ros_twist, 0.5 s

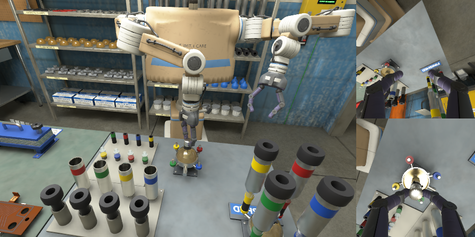R 371 -26 887, 0 0 -100, 95 30 -1, 22, tips 0 -19 145, 0 20 146. L 342 250 1000, 27 -22 -94, 65 76 0, 54, tips 0 36 146, 0 -35 147. Base. Camera 950 -104 1357, -84 5 -54, 4 100 3

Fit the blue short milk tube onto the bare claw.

right_twist: {linear: {x: 0.000, y: 0.000, z: 0.000}, angular: {x: 0.00, y: 0.00, z: -0.01}}
right_gripper: {position: 0.030}
right_thumb: {thumb_x: 0.000, thumb_y: -0.060, thumb_z: 0.025}
right_index: {index_x: 0.000, index_y: 0.079, index_z: 0.038}
left_twist: {linear: {x: 0.000, y: 0.000, z: 0.000}, angular: {x: 0.00, y: 0.00, z: 0.00}}
left_gripper: {position: 0.054}
left_thumb: {thumb_x: 0.000, thumb_y: 0.000, thumb_z: 0.000}
left_index: {index_x: 0.000, index_y: 0.000, index_z: 0.000}
cmd_vel: {linear: {x: 0.000, y: 0.000}, angular: {z: 0.000}}
